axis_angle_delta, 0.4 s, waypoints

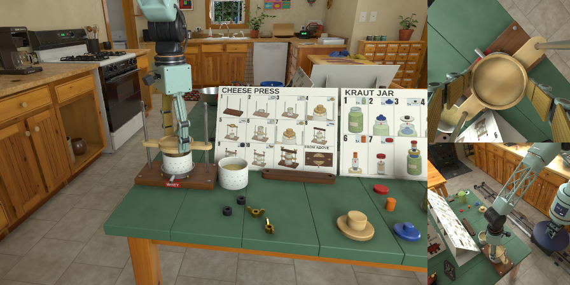R 925 -25 138, 0 0 -100, 79 61 0, 112. Base. Camera 132 -280 491, 90 15 -40, 16 -99 -2

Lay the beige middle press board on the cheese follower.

position: 0.0 0.0 -0.2; rotation: -0.03 -1.00 -0.02 0.1; gripper: 10.2
base: 0.0 0.0 0.0
